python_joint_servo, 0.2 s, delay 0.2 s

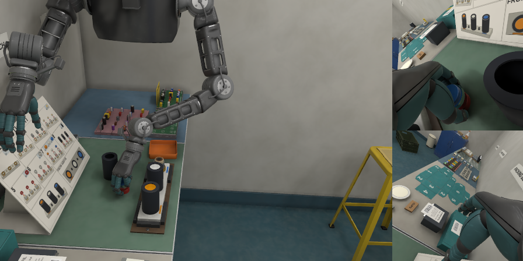R joints 45 12 -24 85 14 -88 22, 679 -162 1163, 0 0 -100, 100 0 0, 96, tips 15 -12 123, 21 106 124, 4 106 125, -13 107 122. L joints 18 20 -59 89 1 -52 44, 457 15 835, 0 -1 -100, -94 34 0, 38, tips 15 -18 124, 24 -71 125, 6 -71 125, -10 -43 56. Torso joints 529. Base. Camera 1442 264 1626, -88 0 -48, -3 100 5
right.servo_j([0.789, 0.209, -0.422, 1.480, 0.248, -1.528, 0.390])
right.gripper.move(0.096)
right.move_thumb(0.015, -0.012, 0.123)
right.move_index(0.021, 0.106, 0.124)
right.move_middle(0.004, 0.106, 0.125)
right.move_ring(-0.013, 0.107, 0.122)
left.servo_j([0.309, 0.354, -1.034, 1.551, 0.017, -0.910, 0.769])
left.gripper.move(0.038)
left.move_thumb(0.015, -0.018, 0.124)
left.move_index(0.024, -0.071, 0.125)
left.move_middle(0.006, -0.071, 0.125)
left.move_ring(-0.010, -0.043, 0.056)
torso.move(0.529)
base.move(0.000, 0.000, 0.000)

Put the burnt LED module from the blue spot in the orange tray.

left.servo_j([0.309, 0.360, -1.031, 1.568, 0.023, -0.923, 0.766])
left.gripper.move(0.061)
left.move_thumb(0.015, -0.008, 0.124)
left.move_index(0.024, -0.084, 0.125)
left.move_middle(0.006, -0.084, 0.125)
left.move_ring(-0.010, -0.041, 0.063)
